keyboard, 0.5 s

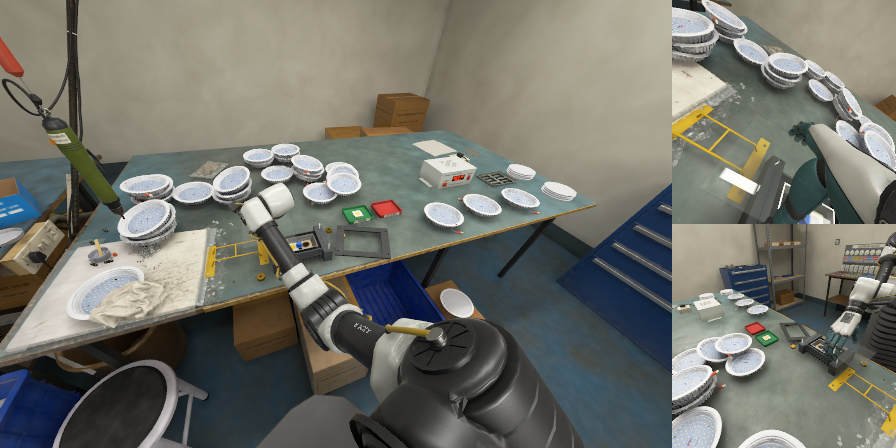R -204 530 557, -11 99 -5, -33 1 94, 96, tips 15 -22 117, 21 118 116, 4 117 118, -13 118 115, -28 111 97. Base. Head -45 38. Camera 643, 3 66 75, 100 -5 0

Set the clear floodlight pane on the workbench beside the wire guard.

> a101 f39 s12 j1 middle 0 -1 0 ring 0 -1 1
